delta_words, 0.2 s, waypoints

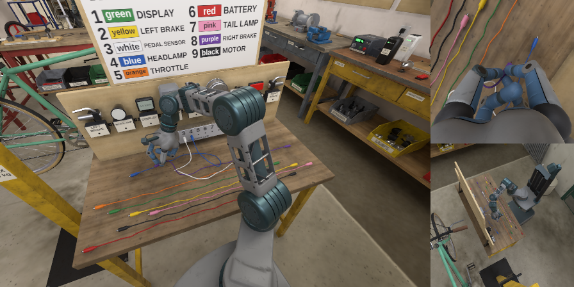R -218 565 490, -29 94 -18, -14 14 98, 3, tips 0 -10 157, 20 0 157, 0 12 157, 23 0 98. Base. Head -27 43. Camera 671, 0 69 73, 100 0 0

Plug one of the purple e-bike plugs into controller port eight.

R right 34 up 7 away 7 cw 9 tipleft 3 close 3t500502499i499500500m500497499r500500500 B500500500 E501500
